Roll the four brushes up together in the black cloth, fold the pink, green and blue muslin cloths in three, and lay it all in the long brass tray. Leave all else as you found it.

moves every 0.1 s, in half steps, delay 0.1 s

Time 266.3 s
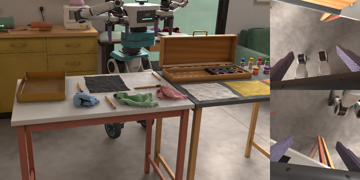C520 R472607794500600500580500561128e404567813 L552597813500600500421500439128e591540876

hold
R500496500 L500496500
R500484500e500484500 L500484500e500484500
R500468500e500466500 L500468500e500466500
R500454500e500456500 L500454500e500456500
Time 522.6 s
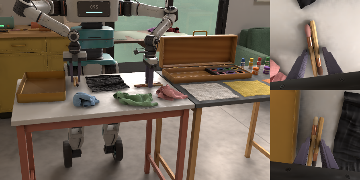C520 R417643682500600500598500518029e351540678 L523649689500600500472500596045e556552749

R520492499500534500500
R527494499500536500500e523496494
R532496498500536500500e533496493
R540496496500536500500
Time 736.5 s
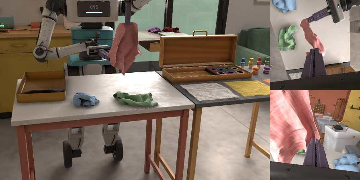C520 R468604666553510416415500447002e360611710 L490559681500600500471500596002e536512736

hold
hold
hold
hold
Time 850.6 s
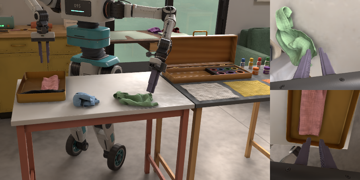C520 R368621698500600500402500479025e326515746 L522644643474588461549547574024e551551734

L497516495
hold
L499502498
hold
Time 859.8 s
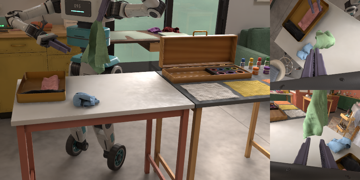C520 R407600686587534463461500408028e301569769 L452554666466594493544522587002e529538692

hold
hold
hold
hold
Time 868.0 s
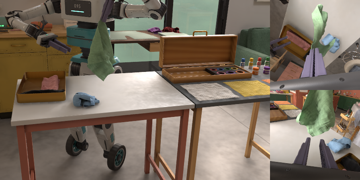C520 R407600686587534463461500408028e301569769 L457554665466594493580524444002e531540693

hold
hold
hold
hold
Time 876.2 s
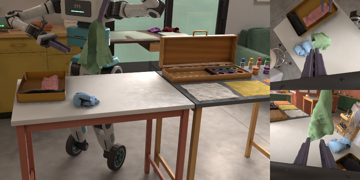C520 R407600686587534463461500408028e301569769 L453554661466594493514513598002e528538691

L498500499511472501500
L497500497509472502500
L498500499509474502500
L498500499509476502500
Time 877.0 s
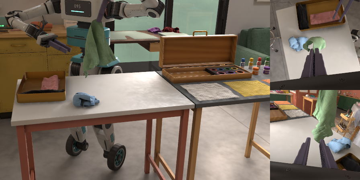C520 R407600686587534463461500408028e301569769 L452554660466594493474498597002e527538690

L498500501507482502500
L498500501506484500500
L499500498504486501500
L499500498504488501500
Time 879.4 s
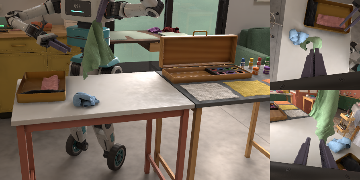C520 R407600686587534463461500408028e301569769 L452554660469595490448491585002e527537690

L501500498507480502500
L501498498507478502500
L502500499509476502500
L502500499509474502500
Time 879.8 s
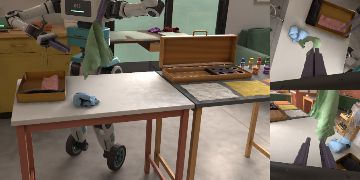C520 R407600686587534463461500408028e301569769 L452554660469595491435486575002e527536690

L502500499509472504500
L502500499509472504500
L502500499509472504500
L501500498509470502500
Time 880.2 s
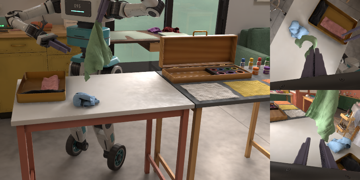C520 R407600686587534463461500408028e301569769 L452554660468594491421479558002e527537691

L501500498511468501500
L502500499511468503500
L502500499509468504500
L502500499509468504500
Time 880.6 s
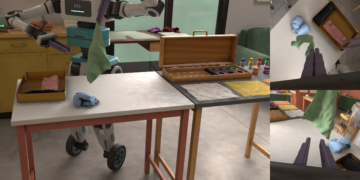C520 R407600686587534463461500408028e301569769 L453554659469595491409473533002e527537691

L502500499511468503500
L502500499511468503500e503494505
L502500499511468503500
L502498499509468504500
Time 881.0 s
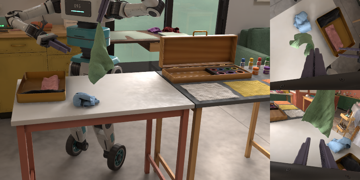C520 R407600686587534463461500408028e301569769 L453554659469595491405469507002e528536691

L502500499511468503500
L501500498511468503500
L501502498509470504500
L502500499509472502500
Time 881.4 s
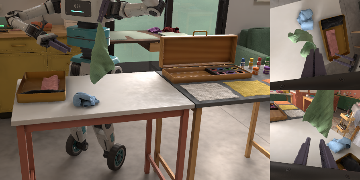C520 R407600686587534463461500408028e301569769 L454554659468594491407467482002e528536692

L502500499509474502500
L502500499509474502500
L502500499509474504500
L502500499507476504500
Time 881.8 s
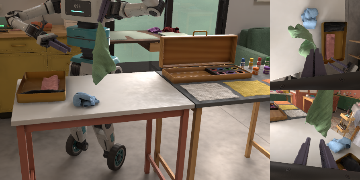C520 R407600686587534463461500408028e301569769 L454554659469595491414468461002e528536692

L502500499507480502500
L502500499506482500500
L501500498504484501500
L499500498504484501500
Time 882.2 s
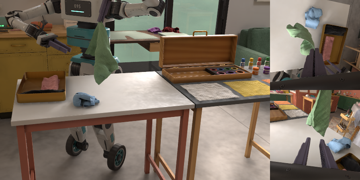C520 R407600686587534463461500408028e301569769 L454554659469595491420469448002e528536692

L500500500504488501500
L500500500502492501500
L502500499501494502500
hold
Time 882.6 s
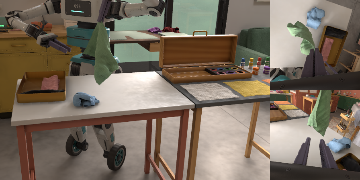C520 R407600686587534463461500408028e301569769 L454554659469595491424469442002e529536692

L500498500
hold
hold
hold
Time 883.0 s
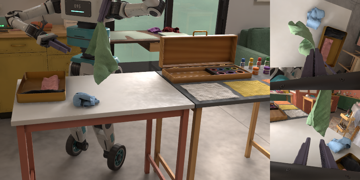C520 R407600686587534463461500408028e301569769 L454554659468594490425469442002e529536692

hold
hold
hold
hold
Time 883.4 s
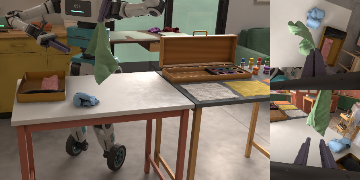C520 R407600686587534463461500408028e301569769 L455554659468594490425469442002e529536692

hold
hold
hold
hold
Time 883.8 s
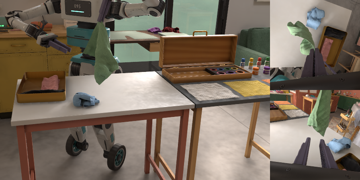C520 R407600686587534463461500408028e301569769 L455554659468594490425469442002e529536692

hold
hold
hold
hold
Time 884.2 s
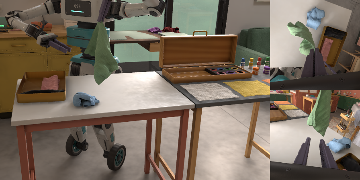C520 R407600686587534463461500408028e301569769 L455554659468594490425469442002e529536692

hold
hold
hold
hold
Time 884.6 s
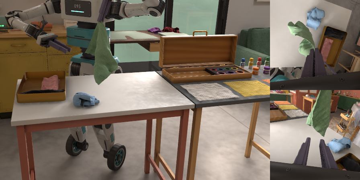C520 R407600686587534463461500408028e301569769 L455554659468594490425469442002e529536692

hold
hold
hold
R516496492499490498500
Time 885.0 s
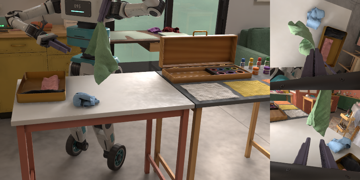C520 R407600686587534463461500408028e301569769 L455554659468594490425469442002e529536692

R533490485498480494500
R539490481499476490500
R537490484497474490500
R536492486497474490500
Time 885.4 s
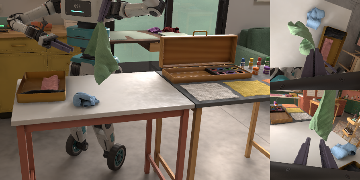C520 R414598683593529476475501403028e310576760 L455554658469594490425469442002e529536692

R538494488498476492500
R539496490498476492500
R537498492498478492500
R538502496498488494500
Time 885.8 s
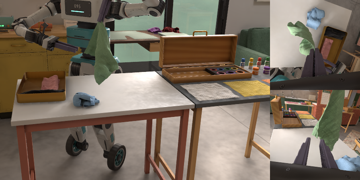C520 R422597681597522495494501400028e321580749 L455554659469594490425469442002e529536692

R543504497499496498500
R545508498
R543510499
R533510500
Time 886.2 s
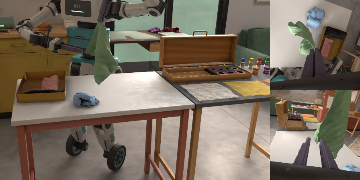C520 R432598680598521498498500400028e327582746 L455554659469594490425469442002e529536692

R523508502
R513504501
hold
hold
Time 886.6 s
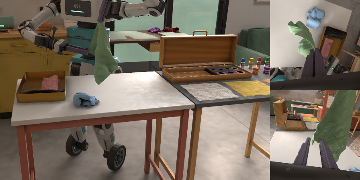C520 R436599680598521498498501400028e329582745 L455554659468594490425469442002e529536692

R498500501500500500491
hold
R500500500
Re498494499
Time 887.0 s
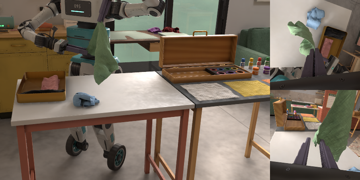C520 R436599680598521498498501400022e329582745 L455554659468594490425469442002e529536692

hold
hold
hold
R500500500500500500491
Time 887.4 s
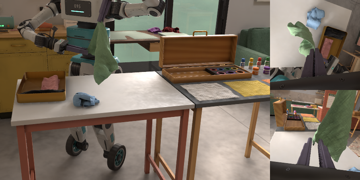C520 R436599680598521498498501400019e329582745 L455554659468594490425469442002e529536692

hold
hold
hold
R500500500500500500490
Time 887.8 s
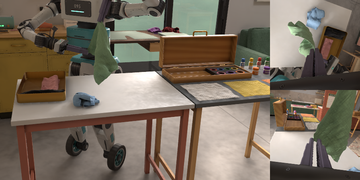C520 R436599680598521498498501400009e329582745 L455554659468594490425469442002e529536692

hold
hold
hold
hold
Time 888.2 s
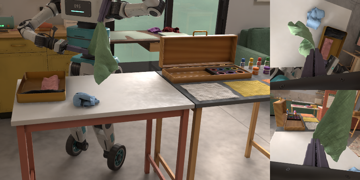C520 R436599680598521498498501400002e329582745 L455554659468594490425469442002e529536692

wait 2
R488496503502506506500 L489502499500502500500
R479492508503514512500 L478504495
R472490510502516514500 L470502496500504500500
R468490511501514512500 L467502494500504500500
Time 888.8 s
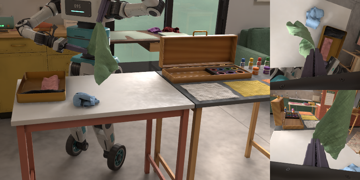C520 R433598681596526492491501400002e321577748 L451554658469594491424469443002e526535690

R465488509503514512500 L465504493498504501500
R466486511504514514500 L463504493498504501500
R464484512504514514500 L461504494498504501500e477484485
R459484511504514514500 L459504492498506501500
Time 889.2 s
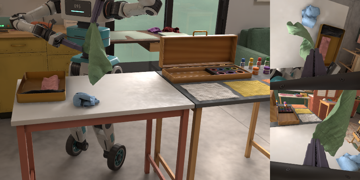C520 R424595684591537481479502402002e312566752 L442555656468594491422469446002e522533686

R457484511502514514500 L457504493498506501500
R457484511502514514500 L454504491498506501500
R456482512504514514500 L452504490498506501500
R454482512504516514500 L450504491498506501500
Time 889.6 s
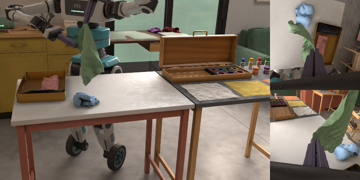C520 R416592686585545473469501405002e304553758 L434556655468594492419468450002e515531682

R452482513506518515500e478418533 L450506491496506501500
R450482513510518514500 L450506491496506501500
R450482513510518514500 L448504491498506501500
R449480511510520514500 L447504489498508499500
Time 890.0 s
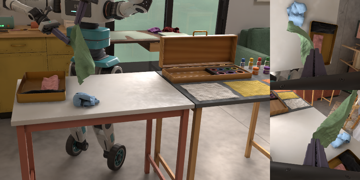C520 R405588689575555465456502410002e300537766 L422557653467594492417467455002e506530678

R451480511510520514500 L447504489496508499500
R451480511510520516500 L446504492496506501500e459488486
R451478509510520516500 L446506490498506501500e460488488
R450476507510520514500 L446506490498508501500
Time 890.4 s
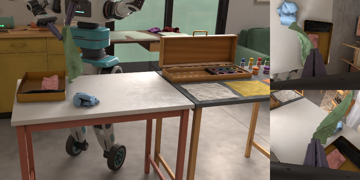C520 R394583692563566458443503418002e300523774 L410558651468594491415467460002e496527674

R450478507510520514500 L446506490498508501500
R452478507510520514500 L446504492496508501500
R453476504510520516500 L448504491496506501500
R455476504510520516500 L450506491498506501500
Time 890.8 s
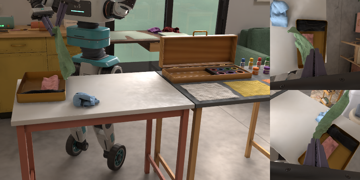C520 R381577693546576455429501430002e302514780 L397559648467594492412467466002e485526672

R457476503510522516500 L450506491498508501500
R457478503510524516500 L450506491496508501500
R457478503510524516500e526456512 L452504490496506501500
R459478503510522516500e529456509 L454504491498506501500
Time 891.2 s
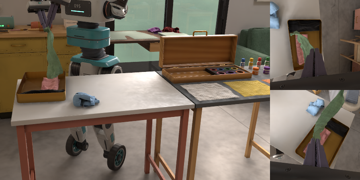C520 R372572694529584455418498443002e306505783 L386561646467594492411466471002e475526672

R461478502510522516500e530460502 L456504491498506501500
R464480503510524516500 L456504491496506501500
R466482503511524518500 L459504492496506501500
R467482500511524518500 L463502493498504501500
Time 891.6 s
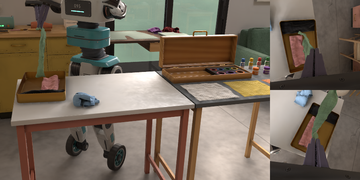C520 R364567695511590458410491458002e312497783 L376562645466594492409466476002e465526672

R471482499510524516500 L467502494498504501500
R473484501510524516500 L469504494498504501500
R475484500510524516500 L472504495498504501500
R479486497510522516500 L474502495498504501500
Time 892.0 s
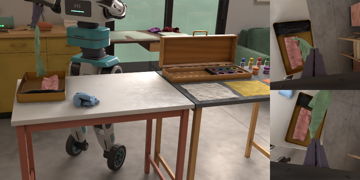C520 R358564695495593465405484472002e321490780 L370562644466594493409465478002e458526673

R481494499507514511500 L476504496
R481506499 L479510497
R481514499 L481516497
R483520498 L484520496
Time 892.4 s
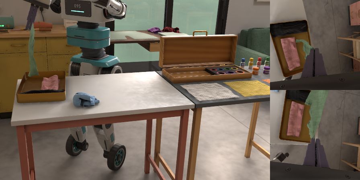C520 R353564695486594469404479479002e323489778 L365565643466594493408465480002e453527674

R487526497 L487526497
R489530497 L489528497e494506500
R491522498 L493518498
hold
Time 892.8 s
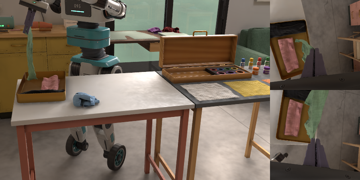C520 R351569694486594469405479479002e321491777 L362570642466594493408465480002e452528674

hold
hold
hold
hold
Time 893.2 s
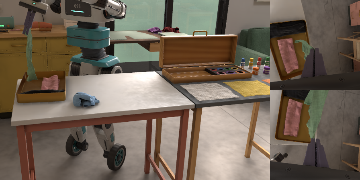C520 R351570694486594469405479479002e321491777 L362570642466594492409465480002e452528674

hold
hold
hold
hold
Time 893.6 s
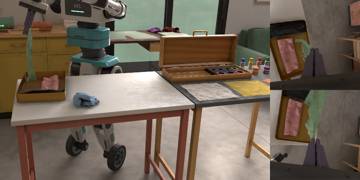C520 R351570694486594469405479479002e321491777 L362570642466594492409465480002e452528674

hold
R509502502501500496500 L509502502500502494500
R520504505502500491500 L519504503503502489500
R524506506503500489500 L526506505503500487500
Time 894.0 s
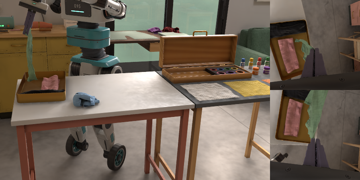C520 R352570695489595470404481479002e320492777 L364570642469595493407468480002e451528675

R527508507503500489500 L529508507503500487500
R531508508501500489500 L531508506503500487500
R531508508501500489500e501500498 L533508506503500487500
R531508508503502489500 L533508506503500487500
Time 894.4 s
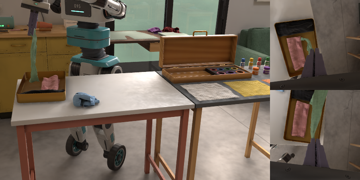C520 R359572696497596471403491478002e319493776 L371572644479598495405479479002e452527675

R529508509503502489500 L530508504503500487500
R526508505503500489500 L526508505503500487500
R520506505503500489500 L522506505503500487500
R511502503 L513502503502500491500
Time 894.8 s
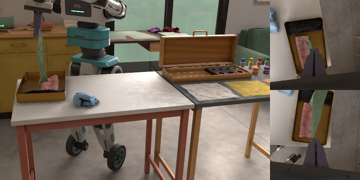C520 R365573698504596473402498479002e319494775 L376573645487599497403487479002e451527675

hold
hold
hold
hold
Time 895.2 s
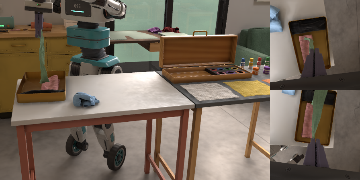C520 R366573698506596474402500479002e318494775 L377573645490599498403490479002e451527675

hold
hold
hold
hold
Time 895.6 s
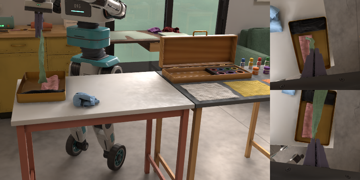C520 R365573698506596474402500479002e318494775 L377573645490599498403489479002e451527675

R500500500499500498500
hold
hold
hold
